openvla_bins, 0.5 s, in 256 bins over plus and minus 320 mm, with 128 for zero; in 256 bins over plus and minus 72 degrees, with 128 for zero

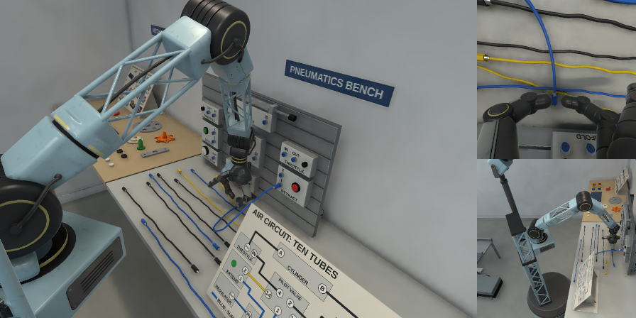R -13 161 1186, -8 86 50, -68 -42 61, 15, tips 0 -20 158, 30 124 157, 0 18 160, -30 125 157. Base. Camera 769, 5 -87 -49

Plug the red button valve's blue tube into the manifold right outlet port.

127 141 135 128 127 127 24 128 128 128 128 128 128 128 128 128 128 128 128 128 128 128
